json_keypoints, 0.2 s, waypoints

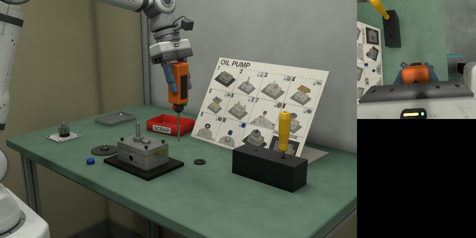R 547 -136 251, 3 -33 -94, -100 -9 0, 42. Camera -182 -963 491, 63 72 -29, 75 -66 -2
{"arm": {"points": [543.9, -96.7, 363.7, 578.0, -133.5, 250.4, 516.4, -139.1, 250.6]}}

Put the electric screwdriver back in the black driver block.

{"arm": {"points": [581.3, -135.5, 363.3, 611.1, -173.2, 250.3, 559.2, -178.0, 250.2]}}
